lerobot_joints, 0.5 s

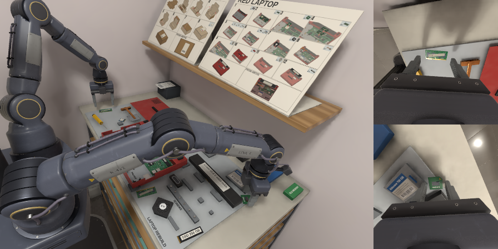R joints 14 60 -14 41 -6 72 13, 631 -415 27, 1 1 -100, -53 -85 -1, 47. L joints 20 21 -9 106 -20 46 62, 388 409 51, 0 0 -100, 98 -21 0, 77. Torso joints 458. Base. Camera 134 -632 620, 53 65 -55, 81 -58 10
{"right_j1.pos": 13.7, "right_j2.pos": 60.2, "right_j3.pos": -14.1, "right_j4.pos": 41.0, "right_j5.pos": -6.2, "right_j6.pos": 72.1, "right_j7.pos": 13.1, "right_grip.pos": 43, "left_j1.pos": 20.2, "left_j2.pos": 20.6, "left_j3.pos": -9.2, "left_j4.pos": 105.6, "left_j5.pos": -20.0, "left_j6.pos": 46.0, "left_j7.pos": 62.4, "left_grip.pos": 70, "t1.pos": 457.8, "forward.pos": 0.0, "left.pos": 0.0, "turn_left.pos": 0.0}

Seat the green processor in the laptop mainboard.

{"right_j1.pos": 13.6, "right_j2.pos": 61.2, "right_j3.pos": -14.4, "right_j4.pos": 41.1, "right_j5.pos": -6.6, "right_j6.pos": 71.3, "right_j7.pos": 13.5, "right_grip.pos": 36, "left_j1.pos": 20.1, "left_j2.pos": 20.5, "left_j3.pos": -9.2, "left_j4.pos": 105.6, "left_j5.pos": -20.0, "left_j6.pos": 46.2, "left_j7.pos": 62.5, "left_grip.pos": 70, "t1.pos": 456.9, "forward.pos": 0.1, "left.pos": 0.0, "turn_left.pos": 0.0}
